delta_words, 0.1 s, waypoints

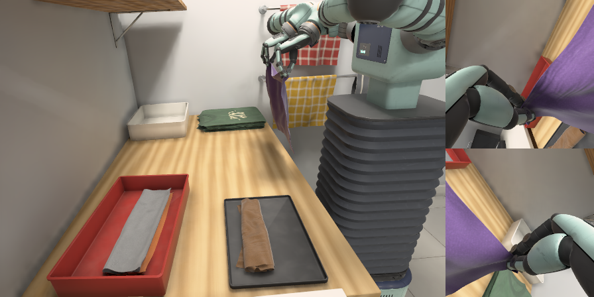R 166 134 1013, -16 97 17, -99 -15 -7, 0, tips 11 35 105, 18 41 105, 3 40 105. L 173 134 772, -15 92 -37, 99 15 0, 0, tips 14 -33 105, 16 -42 105, 3 -35 104. Base. Camera 1258, -2 43 90, 100 5 0

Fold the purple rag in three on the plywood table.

R left 11 down 4 near 1 tipright 1t504522491i498485493m501495497 L left 10 down 4 tipright 1t501479491i500514493m501504497 B500500500
